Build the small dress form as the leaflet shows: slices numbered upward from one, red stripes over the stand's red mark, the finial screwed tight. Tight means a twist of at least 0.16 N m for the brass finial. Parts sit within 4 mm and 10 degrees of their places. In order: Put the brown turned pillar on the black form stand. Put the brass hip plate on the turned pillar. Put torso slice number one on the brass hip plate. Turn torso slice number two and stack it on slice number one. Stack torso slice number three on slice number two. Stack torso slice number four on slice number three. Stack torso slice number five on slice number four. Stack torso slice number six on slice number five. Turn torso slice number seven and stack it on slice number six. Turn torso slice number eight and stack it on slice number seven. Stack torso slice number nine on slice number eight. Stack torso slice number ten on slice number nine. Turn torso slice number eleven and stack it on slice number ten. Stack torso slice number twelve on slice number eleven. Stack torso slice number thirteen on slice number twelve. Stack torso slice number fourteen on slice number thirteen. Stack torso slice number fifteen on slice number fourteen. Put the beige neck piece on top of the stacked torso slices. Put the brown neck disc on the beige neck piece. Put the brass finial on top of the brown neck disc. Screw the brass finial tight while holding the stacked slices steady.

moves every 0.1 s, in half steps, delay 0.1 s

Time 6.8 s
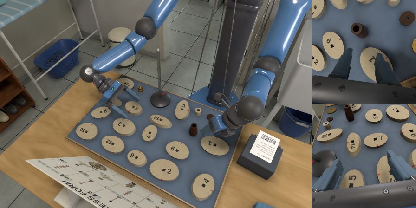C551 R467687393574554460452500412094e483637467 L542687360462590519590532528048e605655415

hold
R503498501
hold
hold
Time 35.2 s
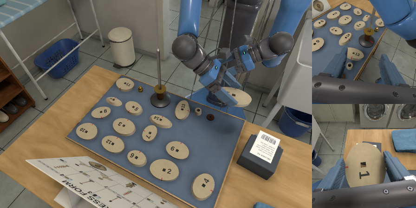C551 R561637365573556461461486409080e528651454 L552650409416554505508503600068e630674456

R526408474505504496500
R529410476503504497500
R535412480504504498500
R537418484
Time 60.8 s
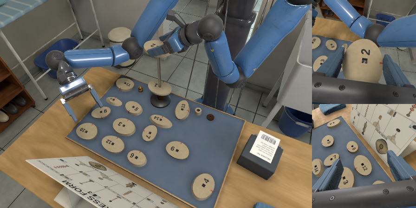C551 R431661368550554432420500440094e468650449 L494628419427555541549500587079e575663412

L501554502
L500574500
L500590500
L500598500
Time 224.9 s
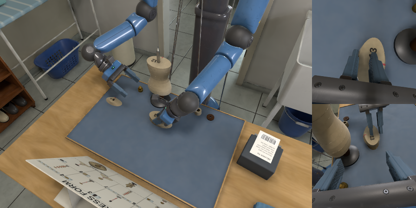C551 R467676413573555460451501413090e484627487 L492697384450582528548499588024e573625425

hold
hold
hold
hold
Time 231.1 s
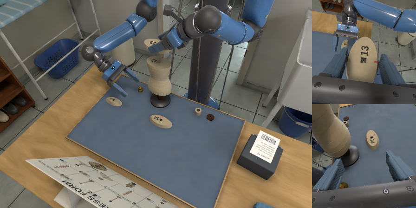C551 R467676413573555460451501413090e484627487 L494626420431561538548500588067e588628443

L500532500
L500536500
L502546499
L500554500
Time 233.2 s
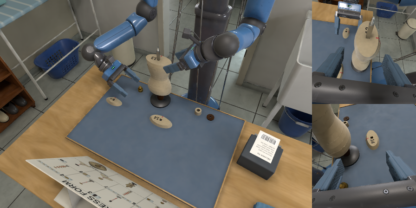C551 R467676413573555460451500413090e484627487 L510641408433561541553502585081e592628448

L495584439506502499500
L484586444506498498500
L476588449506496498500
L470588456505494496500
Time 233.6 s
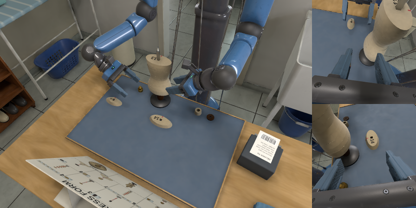C551 R467676413573555460451501413090e484627487 L508660395434560545554497584049e587628440

L464590463504494494500
L459592470504494494500
L455592480504494494500
L456586489503494492500
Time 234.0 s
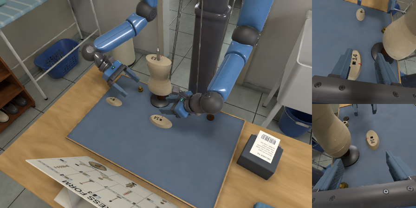C551 R467676413573555460451500413090e484627487 L500680388434560545551491586049e580627429

L468568496501496493500
L480548500500498496500
L492524501
L498506501
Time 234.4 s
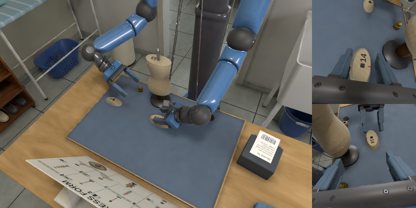C551 R467676413573555460451501413090e484627487 L493693387435561546549487586049e573624420

hold
hold
L497510493507498497479
L493522488512500493500
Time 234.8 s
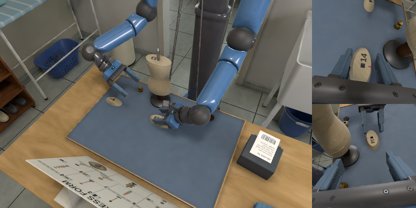C551 R467676413573555460451500413090e484627487 L493694387435561545548487587049e573624420

L493526488510500493500
L496524491507500497500
L500518496
L499512498
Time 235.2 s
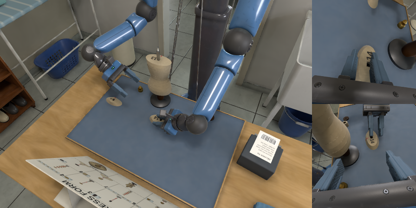C551 R467676413573555460451501413090e484627487 L492699385437560550548479585028e567619411

L499506498493500503500
L498500494485500506500
L499502498477500512500
L500502500471500515500
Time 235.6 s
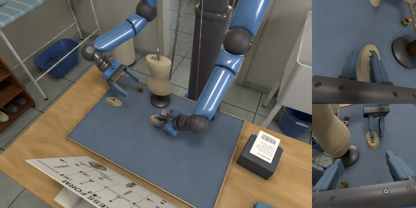C551 R467676413573555460451501413090e484627487 L492700384435561545548487587028e567619411

L501500502481500511500
hold
hold
L499500498500500500490
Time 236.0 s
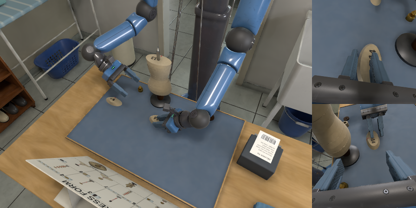C551 R467676413573555460451500413090e484627487 L492700384431562538549500587028e571623418

hold
hold
hold
hold
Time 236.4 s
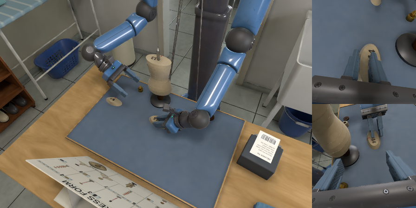C551 R467676413573555460451501413090e484627487 L492700384431562538549500587020e571622417

hold
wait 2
L500482500
L504464500
L525460502
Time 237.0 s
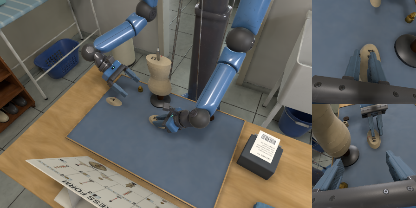C551 R467676413573555460451501413090e484627487 L492698384431562538549500587020e572623418

L547462504
L573472508500500500500
L594484512499500498500
L602494519
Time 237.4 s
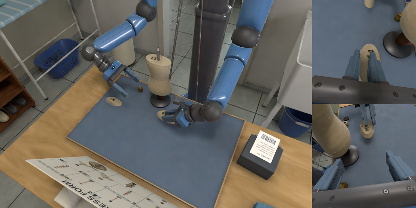C551 R467676413573555460451501413090e484627487 L504691385432563538549500587020e579626427

L601498526
L598500534
L591504539503500501500
L572510536
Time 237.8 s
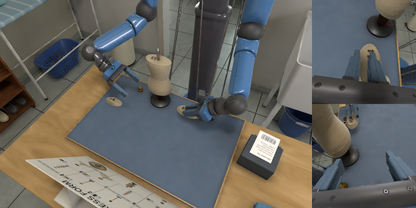C551 R467676413573555460451501413090e484627487 L526690391432563537548500588019e588628440

L552516530
L528522519
L509524507500502500504
L502516499
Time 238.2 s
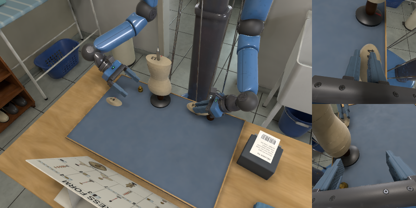C551 R467676413573555460451500413090e484627487 L535694396431562538548500588019e590628447

L499506498500500500500
L500500500
hold
hold
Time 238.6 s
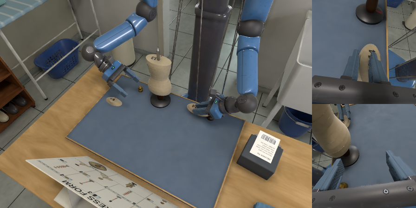C551 R467676413573555460451501413090e484627487 L535695396431562538549500587023e590628446

hold
hold
L500488500
L501478502500500500538
L508486514500502500500
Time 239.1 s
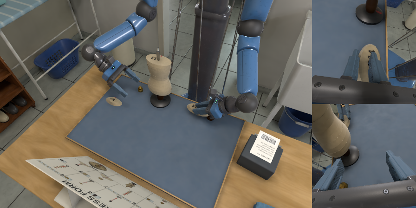C551 R467676413573555460451501413090e484627487 L535694396431562538548500587023e590628447

L513498525500504500540
L510500518500502500540
L503500507500500500532
hold
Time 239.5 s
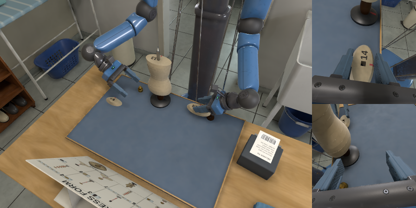C551 R467676413573555460451501413090e484627487 L537692399432562539550500587052e590628450

hold
hold
L500502500
L500514500
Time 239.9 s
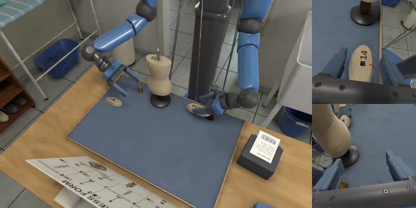C551 R467676413573555460451501413090e484627487 L537693399432562539550500587069e590628450

L502526499
L502524499
L500516500
hold
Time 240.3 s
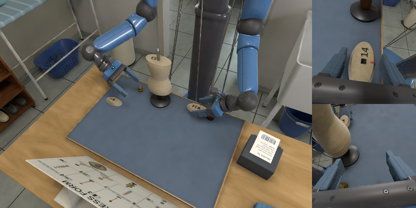C551 R467676413573555460451501413090e484627487 L537697399432562539550500587069e590628449

hold
L500500500500500500481
hold
hold
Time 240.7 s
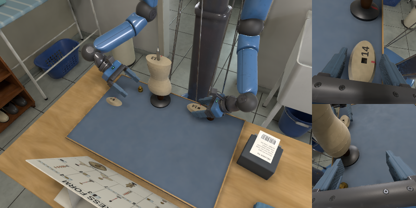C551 R467676413573555460451501413090e484627487 L537698399432562539550500587069e590628448

hold
hold
hold
hold
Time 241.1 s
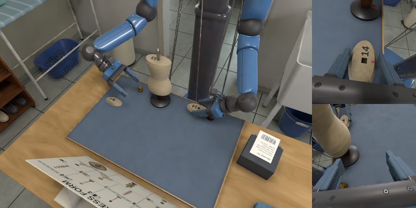C551 R467676413573555460451501413090e484627487 L537698399432562539550500587056e590628448

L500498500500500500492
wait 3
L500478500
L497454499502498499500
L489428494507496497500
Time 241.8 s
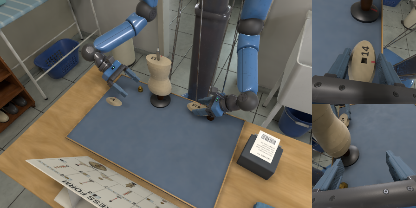C551 R467676413573555460451501413090e484627487 L537694399432562539549500587056e590628449

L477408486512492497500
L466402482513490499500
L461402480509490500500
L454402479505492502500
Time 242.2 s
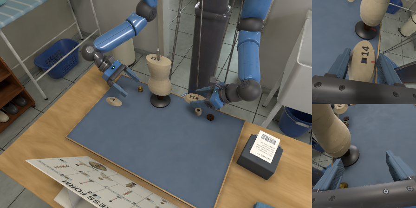C551 R467676413573555460451501413090e484627487 L532675396431561539544492590056e591628450

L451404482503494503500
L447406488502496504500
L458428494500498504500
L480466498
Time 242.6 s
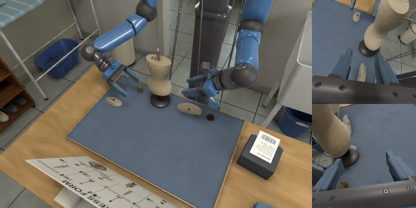C551 R467676413573555460451501413090e484627487 L521655393429560537540492591048e590628446

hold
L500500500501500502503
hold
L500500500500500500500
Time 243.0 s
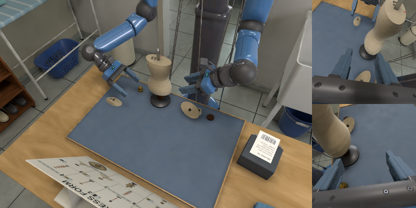C551 R467676413573555460451501413090e484627487 L520653393428559537540492591048e590628445

hold
L500500500500500500518
L500514500501504497500
L500532500501510493500
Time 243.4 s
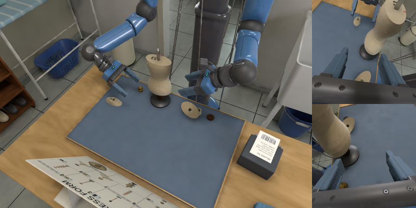C551 R467676413573555460451501413090e484627487 L520653393428559537540492591066e590628445

L499552503504518489500
L499570503507524486500
L501574506508528483500
L505570511508530483500
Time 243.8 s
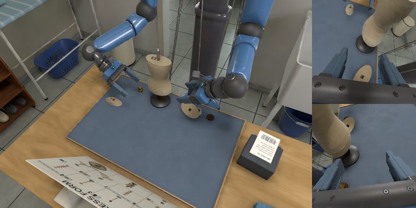C551 R467676413573555460451500413090e484627487 L519666393440563550553484584066e587628439

L508564514507530486500
L509560516510530487500
L512556519510528487500
L517552519509526490500
